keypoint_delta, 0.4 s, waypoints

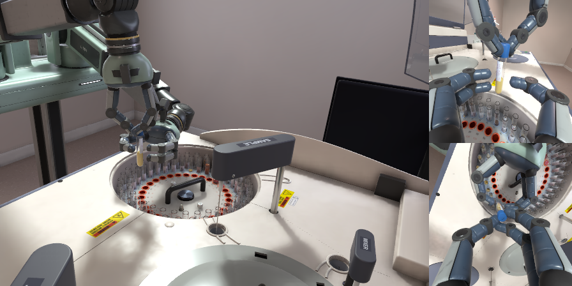R -135 250 627, 13 99 2, 98 -13 14, 0, tips 0 -10 144, 12 14 147, -12 -3 141. L -132 304 628, -26 0 -96, -96 0 26, 27, tips 0 23 129, 12 -22 131, -12 -21 130. Camera 388, 3 40 92, 100 -8 0

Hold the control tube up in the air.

R506500494488500512488501512t500519490i500471484m500494496 L499500500514500496488500503t500495500i500509500m500509500
